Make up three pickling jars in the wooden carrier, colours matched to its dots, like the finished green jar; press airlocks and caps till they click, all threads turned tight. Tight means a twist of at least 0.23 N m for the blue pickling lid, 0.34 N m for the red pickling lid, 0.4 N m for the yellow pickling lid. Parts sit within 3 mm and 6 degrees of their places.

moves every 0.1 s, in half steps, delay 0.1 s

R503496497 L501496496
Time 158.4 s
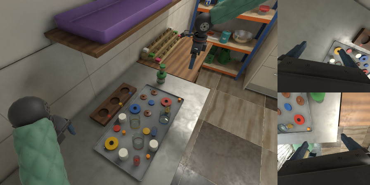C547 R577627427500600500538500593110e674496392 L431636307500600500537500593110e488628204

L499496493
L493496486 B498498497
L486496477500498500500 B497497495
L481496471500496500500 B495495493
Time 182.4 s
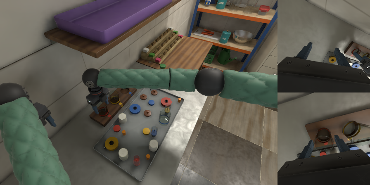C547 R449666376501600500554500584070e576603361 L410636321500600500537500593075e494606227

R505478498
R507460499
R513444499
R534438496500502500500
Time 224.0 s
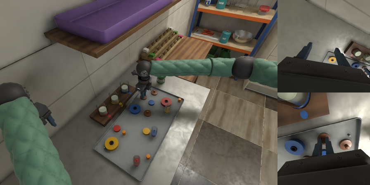C547 R508679410500600500553500585012e635614398 L410636321500600500537500593075e494605227

hold
R501484496500500500497
R499466497
R486438503
R473418509
R451408515e425458487
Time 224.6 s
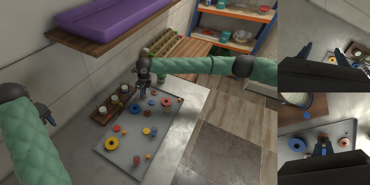C547 R507673410500600500553500585012e634612399 L410636321500600500537500593075e494605227

R434414519e408454478
R419422526e385454465
R413440530e377458451
R418462527e376460444
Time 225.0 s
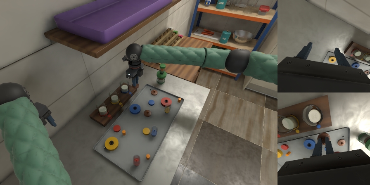C547 R493655415500600500553500585012e620602397 L410636321500600500537500593075e494605227

R430482524
R455500514
R483514506
R499514502
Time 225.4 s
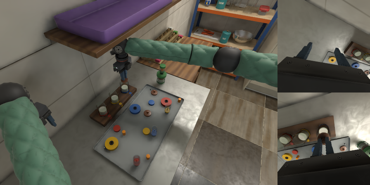C547 R478651420500600499553500585012e603596388 L410636321500600500538500593075e494605227

hold
hold
hold
hold
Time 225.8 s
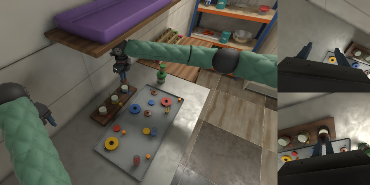C547 R477653421500600500553500585012e602597388 L410636321500600500537500593075e494606226

hold
R500498496
hold
hold
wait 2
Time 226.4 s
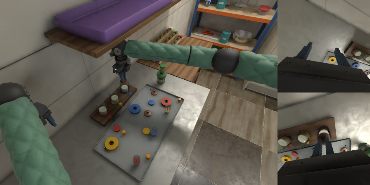C547 R477654421500600500553500585012e601597388 L410636321500600500537500593075e494606227

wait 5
R503502497
R503508497
R503518497
R501526496
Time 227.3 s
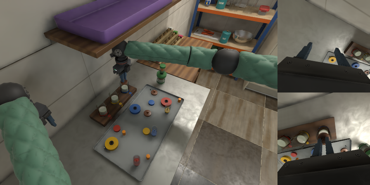C547 R477656421500600500553500585012e602597387 L410636321500600500537500593075e494606227

R501532496
R503530497
R503526499
R503518499
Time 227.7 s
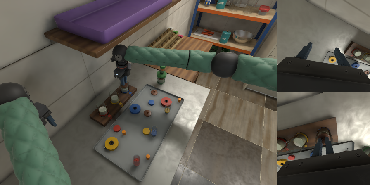C547 R477663421500600500553500585012e601600386 L410636321500600500537500593075e494606227

R501506496
hold
hold
R501496496500500500506
hold
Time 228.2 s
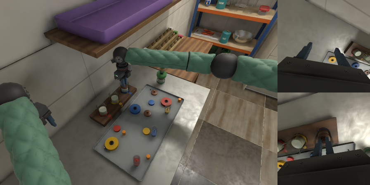C547 R477665421500600500553500585012e601602385 L410636321500600500537500593075e494606227

hold
hold
R501492496
R501482496
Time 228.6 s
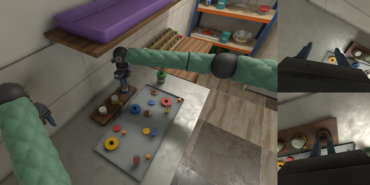C547 R477665421500600500553500585018e601602385 L410636321500600500537500593075e494606227

R501470496
R503454497
R508444497
R529454499e500484506
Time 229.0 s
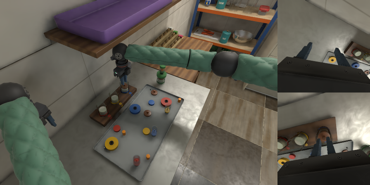C547 R478658421500600500553500585018e602600386 L410636321500600500537500593075e494606227

R555476496500500500505e528500522
R582498499
R599516495498500499506
R605526495
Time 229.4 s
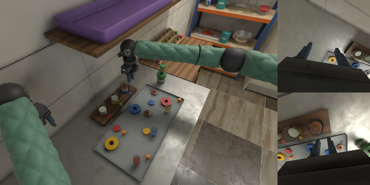C547 R491655421500600501553500585026e614600395 L410636321500600500538500593075e494606227

R604532494500502500503
R601538495e580526521
R601542495e577522518
R590542495e566522512
